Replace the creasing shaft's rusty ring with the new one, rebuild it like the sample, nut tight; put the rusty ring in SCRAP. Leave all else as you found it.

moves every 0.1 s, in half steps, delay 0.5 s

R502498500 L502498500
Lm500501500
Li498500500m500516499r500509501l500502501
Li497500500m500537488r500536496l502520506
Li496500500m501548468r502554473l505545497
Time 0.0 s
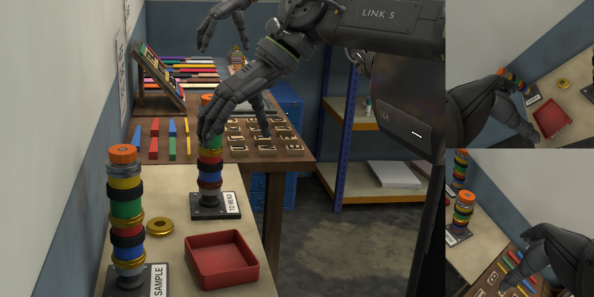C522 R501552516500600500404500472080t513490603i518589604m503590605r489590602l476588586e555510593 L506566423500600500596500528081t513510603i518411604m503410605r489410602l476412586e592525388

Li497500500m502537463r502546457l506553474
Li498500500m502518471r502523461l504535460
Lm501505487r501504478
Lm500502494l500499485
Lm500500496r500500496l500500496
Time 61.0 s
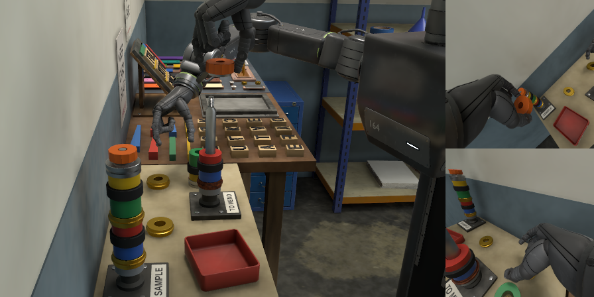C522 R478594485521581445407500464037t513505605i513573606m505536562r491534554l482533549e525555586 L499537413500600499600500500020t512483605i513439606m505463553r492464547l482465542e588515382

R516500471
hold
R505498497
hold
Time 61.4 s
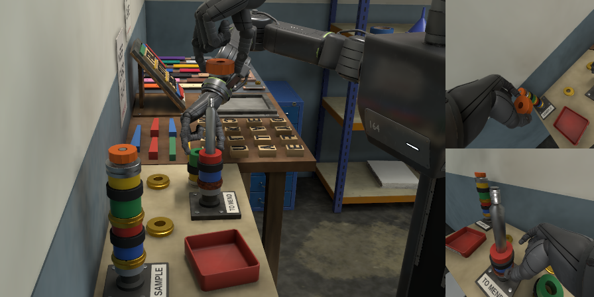C522 R493593473521581445407500464037t513505605i513573606m505536562r491534555l482532550e521553581 L499537413500600500600500500020t512483605i513439606m505463553r492464547l482465542e588515382

Lt502478494i502521494
hold
hold
hold
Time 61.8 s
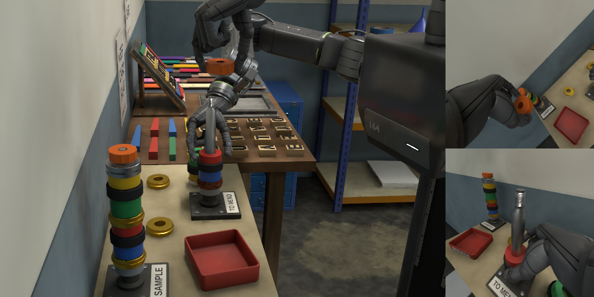C522 R495593468521581445407500464037t513505605i513573606m505536562r491534555l482532550e517553575 L499537413500600500600500500020t512483605i513439606m505463553r492464547l482465542e588515382

R502500500
hold
hold
Rt500504500i500496500
hold
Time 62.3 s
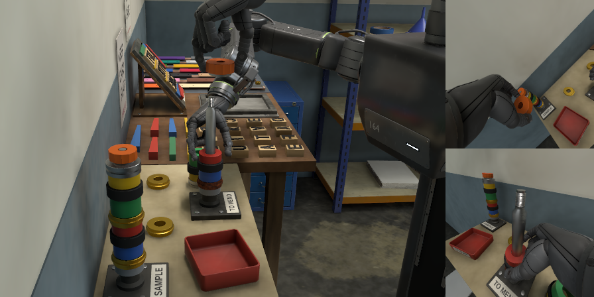C522 R495593468521581445407500464037t513505605i513573606m505536562r491534555l482532550e517553575 L499537413500600500600500500020t513483605i512439605m505463553r492464547l482465542e588515382

Ri500496500
Rt500503500i500496500
Rt500504500i500496500
Ri500495500
Rt500504500i500495500
Rt500504500i500500499
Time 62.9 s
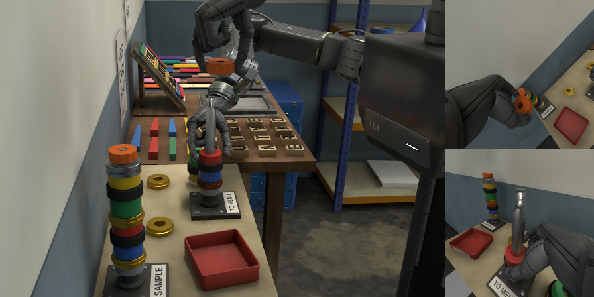C522 R495593468521581445407500464032t513509605i513569606m505536562r491534555l482532550e517553575 L499537413500600500600500500020t513483605i512439605m505463553r492464547l482465542e588515382

Rt500504500i500501500
Rt500501500i500498500
Rt500507499i501488499m500500499r500500499
Rt501515497i502480496m500500497r500500498l500500498
Rt501520495i502477494l501500498
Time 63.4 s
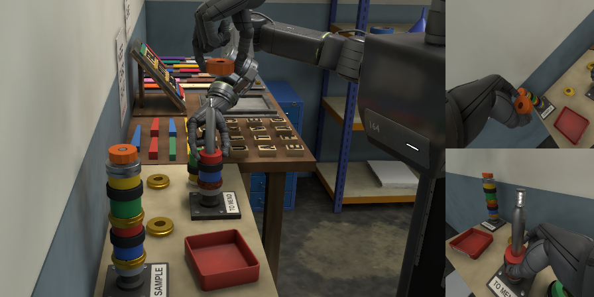C522 R495593468521581445407500464026t513512605i513566606m505536562r491534555l482532550e517553575 L499537413500600500600500500020t513483605i512439605m505463553r492464547l482465542e588515382

Rm500500497r500500498
R504486501t501521495i502477494m500500497r500500498l501501498
R501462502r500500498
R501430502m500500497r500500498l500500498
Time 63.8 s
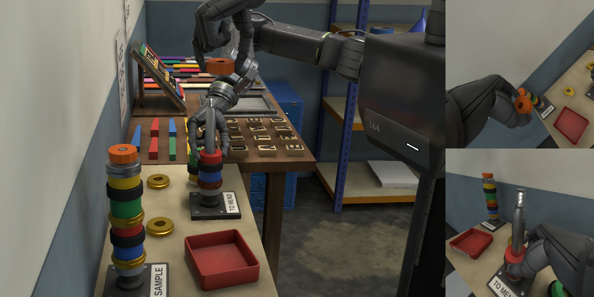C522 R495593468521581445407500464024t513514605i513565606m505536562r491534555l482532550e517553575 L499537413500600500600500500020t513483605i512439605m505463553r492464547l482465542e588515382

R503400503r500500498l500500498
R504380501
R504370501m500500498r500500498l500500498e508446494
R501372502e508446492
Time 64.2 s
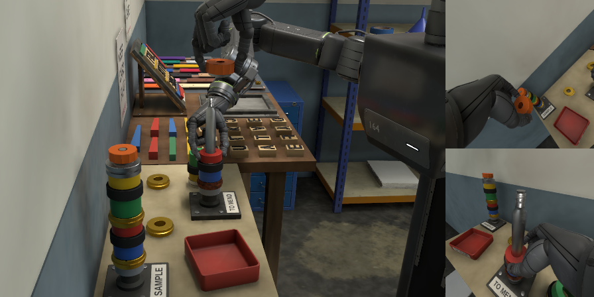C522 R495592468521581445407500464022t513515604i511564605m505536558r492534552l483533547e517553575 L499537413500600500600500500020t513483605i512439605m505463553r492464547l482465542e588515382

R501378502e507450489
R494404509t500521495m500501499r500501498l500501499e508464494
R481440518e506486501
R463488532e507510514
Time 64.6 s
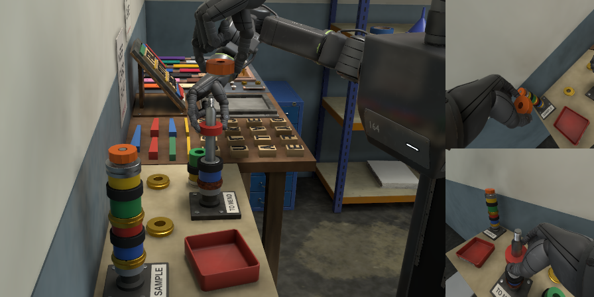C522 R495577468521581445407500464022t513515604i511564605m505536555r492534550l482533545e518547576 L499537413500600500600500500020t513483605i512439605m505463553r492464547l482465542e588515382

R445530544
R434562555
R429578560
R426584563
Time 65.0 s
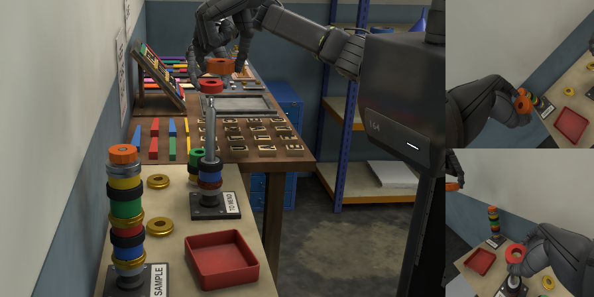C522 R495558468521581445407500464023t513515604i511564605m505537553r492534548l482533544e519539575 L499537413500600500600500500020t513483605i512439605m505463553r492464547l482465542e588515382

R424584563
R427586560
R434592555 Lt500478493
R447602544
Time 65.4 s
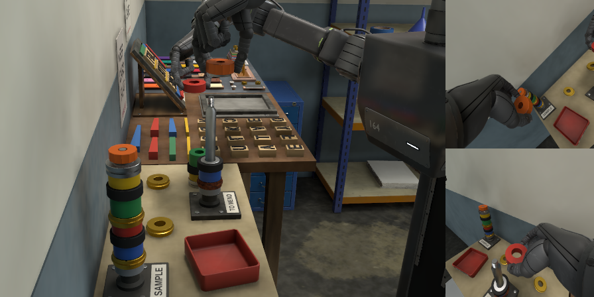C522 R485562476521581445407500464023t512515604i511564605m505537553r492535547l482534543e521542578 L499537413500600500600500500020t513483605i512439605m505463553r492464547l482465542e588515382

R465614530e502532507
R483622518e495530497
R494624507
R501612502
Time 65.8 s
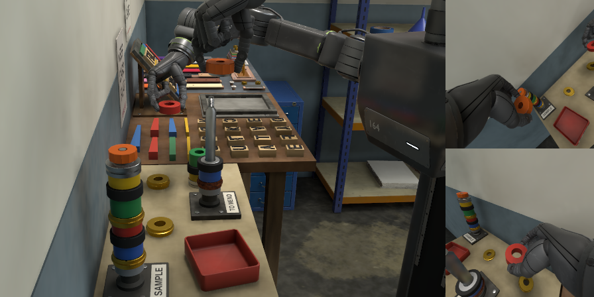C522 R472577486522581445407500464023t512515604i511564605m505537553r492535547l482534543e523550583 L499537413500600500600500500020t513483605i512439605m505463553r492464547l482465542e588515382

R502592500
R504564501
hold
hold
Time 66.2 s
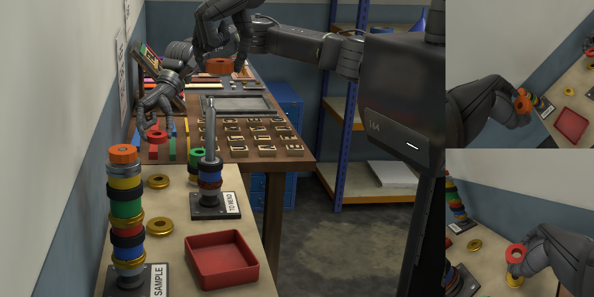C522 R466596491521581445407500464023t512515604i511564605m505537553r492535547l482534543e524556585 L499537413500600499600500500020t512483604i512439605m505463553r492464547l482465542e588515382

hold
hold
R502506499
R502514499
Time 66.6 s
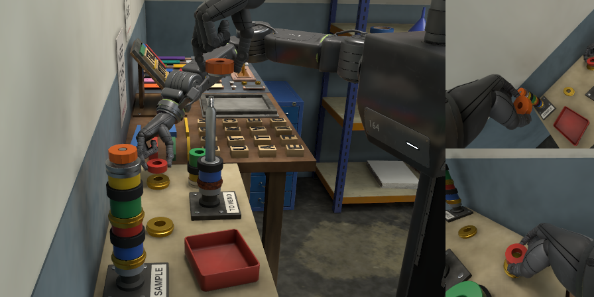C522 R466612491521581445407500464023t512515604i511564605m505537553r492535547l482534543e522561584 L499537413500600499600500500020t512483604i512439605m505463553r492464547l482465542e588514382

R504520499
R504518499
R504512499
Lt503478494
hold
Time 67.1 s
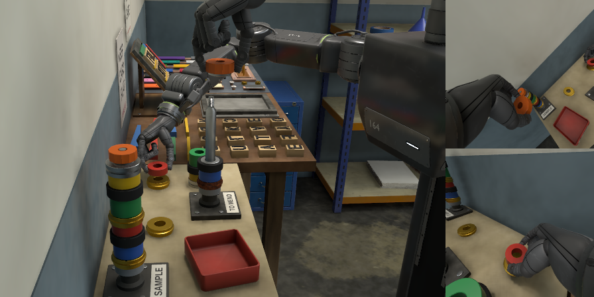C522 R466612491521581445407500464023t512515604i511564605m505537553r492535547l482534543e522562583 L499537413500600499600500500020t512483604i512439605m505463553r492464547l482465542e588514382

hold
hold
R502500499t500511498i502488498r500501500
Rt499500500i500499500r500500499
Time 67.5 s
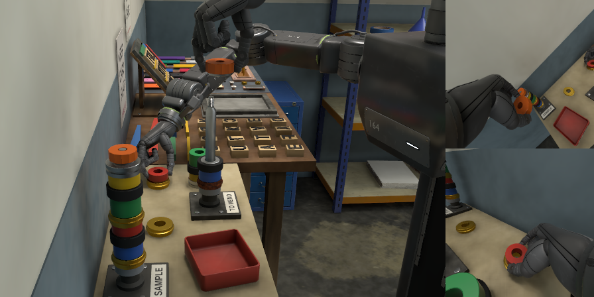C522 R466616491521581445407500464023t512515604i511564605m505537553r492535547l482534543e522563583 L499537413500600499600500500020t512483604i512439605m505463553r492464547l482465542e588514382

Rt500499500i500501500r500499500
R502494499t500499500i500502500r500499500
R504476499t500499500i500502500
R504452499t500498500i500503500
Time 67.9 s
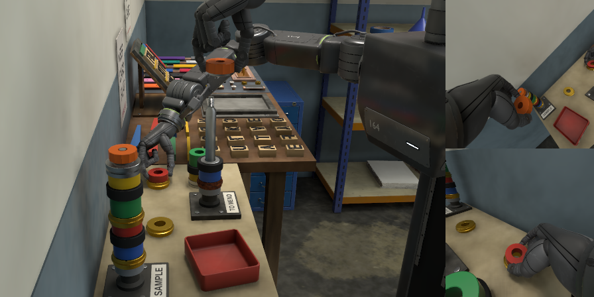C522 R466616491521581445407500464023t512514604i512564605m505537553r492535547l482534543e522563583 L499537413500600499600500500020t513483604i512439605m505463553r492464547l482465542e588514382

R507424498t500492500i500508500m500499503r500500502l500499503
R516408494t501490500i501509500m500500505r500500505
R539416483m500500505r500499504e508472508
R563434471m500500505l501500504e507474506
R587462458m500500504r500500502
R600482449m500500504r500500502
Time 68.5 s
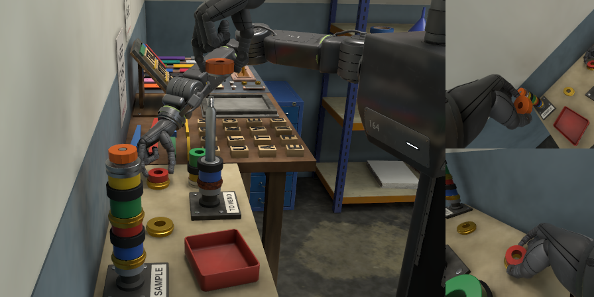C522 R467613491521581445407500464027t512512605i511567605m505537553r492534547l482534543e522562583 L499537413500600500600500500020t513483604i512439605m505463553r492464547l482465542e588515382

R602494440m500500502
R594496431r500500502l500500501
R576498429
R555498432
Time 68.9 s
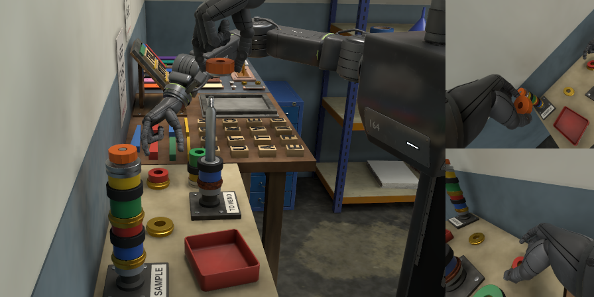C522 R471600489521581445407500464041t512503605i512576605m505537559r492533552l482533547e524558585 L499537413500600499600500500020t513483604i512439605m505463553r492464547l482465542e588514382

R537500444r500500501 Lt501478494
R524498457
R515498475
hold
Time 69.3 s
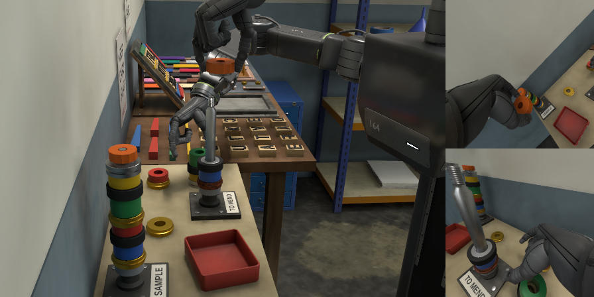C522 R487598479521581445407500464042t513502604i512576605m505537562r492533554l482533549e523557584 L499537413500600499600500500020t513483604i512439605m505463553r492464547l482465542e588515382

hold
hold
Rt500502500i500497500
Rt500504500i500494500
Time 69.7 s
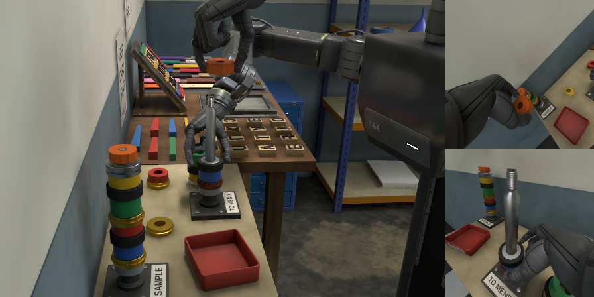C522 R495598469521581445407500464042t513502604i512576605m505537562r492533555l482533550e517557577 L499537413500600500600500500020t513483604i512439605m505463553r492464547l482465542e588515382

Rt500504500
Rt500504500i500494500
Rt500504500i500495500
Rt500504500i500495500
Rt500504500i501500500
